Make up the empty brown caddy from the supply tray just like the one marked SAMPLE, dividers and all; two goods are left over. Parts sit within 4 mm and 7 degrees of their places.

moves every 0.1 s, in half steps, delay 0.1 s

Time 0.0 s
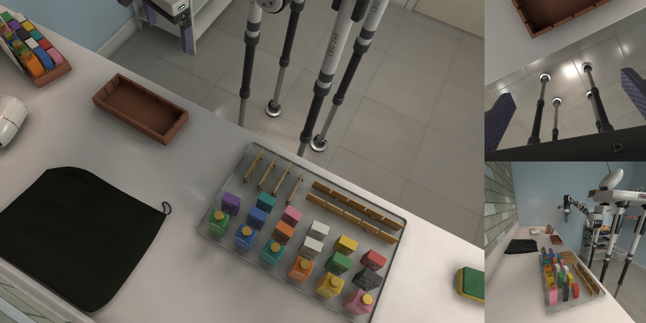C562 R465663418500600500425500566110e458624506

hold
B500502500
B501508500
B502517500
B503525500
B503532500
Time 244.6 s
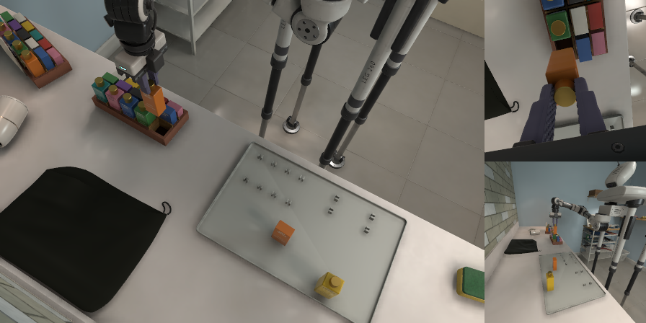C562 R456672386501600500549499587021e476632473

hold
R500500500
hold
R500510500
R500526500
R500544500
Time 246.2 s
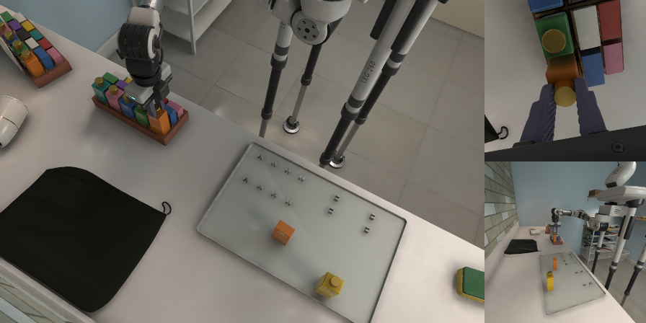C562 R456696387501600500550499587021e474643475

R500526500
R500516500
hold
R500502500
R500500500
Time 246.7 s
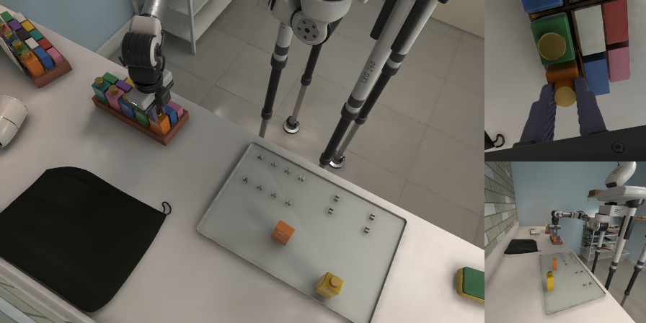C562 R456701387501600500550499587021e473646475

hold
R500500500500500500512
hold
hold
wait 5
R500488500
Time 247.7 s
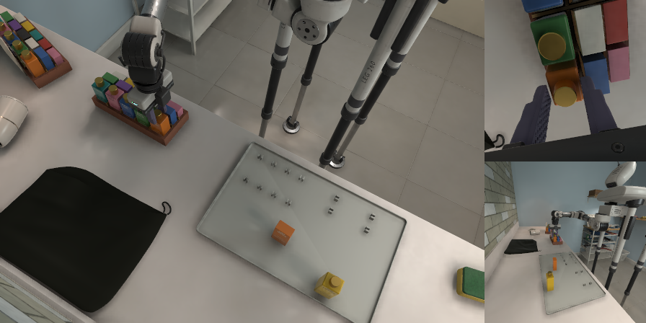C562 R456701387501600500550499587033e473646475

R500470500500500500540
R500442500500500500540
R503418501500500500540
R510400506500500500540
R522396516500500500540
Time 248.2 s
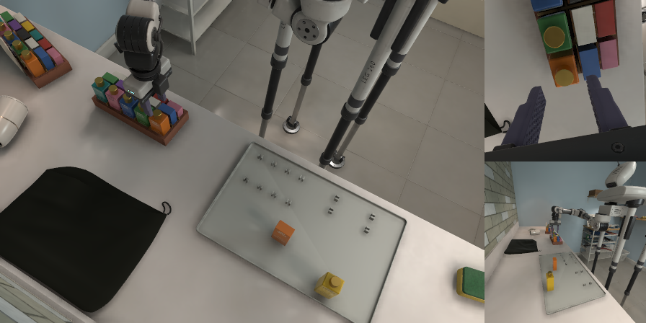C562 R456688387501600500550500587051e474641475

R545406531500500500540
R566424544502500499537
R574446551
R572464548
R556480538
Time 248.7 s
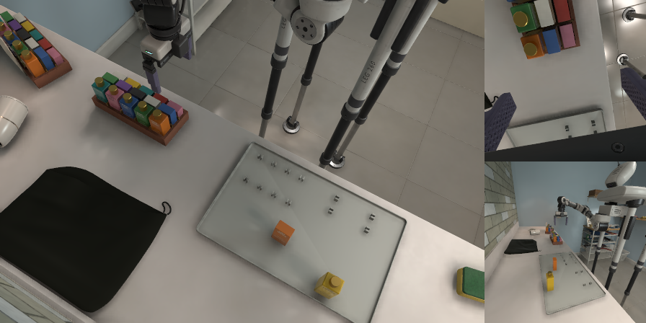C562 R470668396500600501550499587110e481630482

R537488523499500498500
R517496511
hold
hold
R500500500
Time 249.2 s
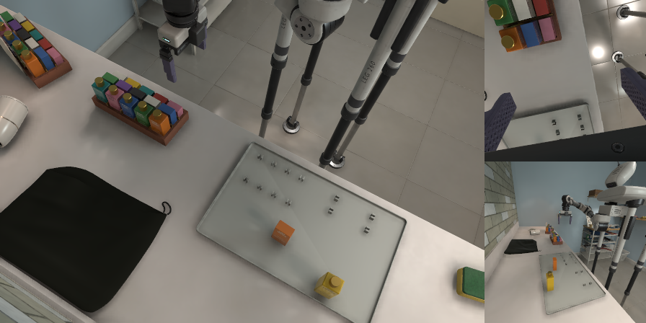C562 R477666401501600500550499587110e485630488

hold
hold
hold
hold
hold
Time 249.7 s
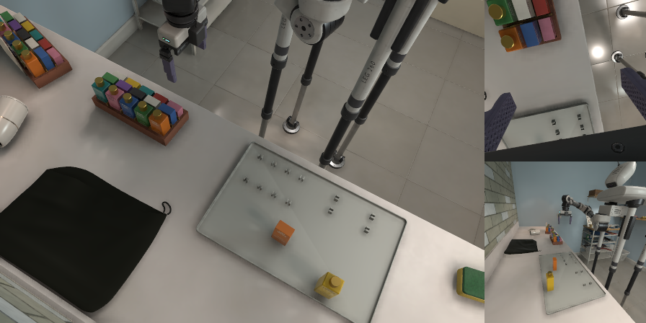C562 R477666401501600500550499587110e485630488

hold
hold
hold
hold
hold
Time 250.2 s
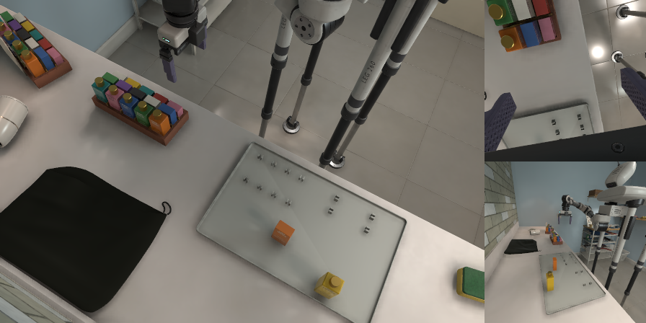C562 R477666401501600500550499587110e485630488

done
